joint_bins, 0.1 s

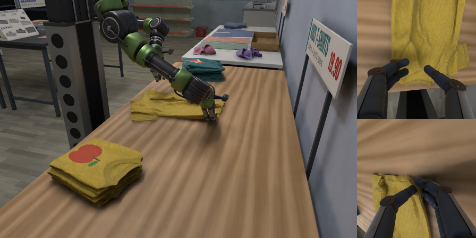R joints 7 22 41 69 -81 55, 579 -118 26, 17 45 -88, 4 -89 -45, 0, tips 0 -3 144, 12 4 147, -12 5 148. L joints -28 -28 118 42 -66 101, 293 28 116, 17 -13 -98, -8 -99 12, 30, tips 0 24 145, 12 -23 147, -12 -23 146. Torso joints 768. Base. Camera 735 -1097 504, -26 85 -45, 95 30 0

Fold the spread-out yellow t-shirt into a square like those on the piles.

129 132 120 129 126 124 0 128 128 128 128 128 128 128 128 128 117 133 124 121 134 140 61 128 128 128 128 128 128 128 128 128 128 128 128 128
